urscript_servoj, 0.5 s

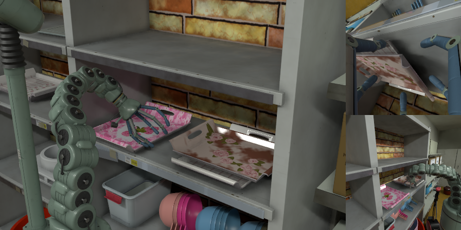R joints 2 7 -28 13 6 29 15, 541 85 1263, 40 -57 -71, 91 32 25, 112, tips 0 -63 191, 59 -19 192, 36 50 191, -36 50 191, -59 -19 192. Torso joints 233. Camera -682 -1023 2009, 71 60 -37, 64 -77 -1
servoj([0.0370, 0.1229, -0.4846, 0.2284, 0.1084, 0.5055, 0.2554])
rq_move(98)
set_thumb([0.000, -0.063, 0.191])
set_index([0.059, -0.019, 0.192])
set_middle([0.036, 0.050, 0.191])
set_ring([-0.036, 0.050, 0.191])
set_little([-0.059, -0.019, 0.192])
set_torso([0.233])

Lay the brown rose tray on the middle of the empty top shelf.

servoj([0.1349, 0.1735, -0.5312, 0.1622, -0.0568, 0.5247, 0.6865])
set_thumb([0.000, -0.064, 0.192])
set_index([0.060, -0.019, 0.192])
set_middle([0.037, 0.051, 0.191])
set_ring([-0.037, 0.051, 0.191])
set_little([-0.060, -0.019, 0.192])
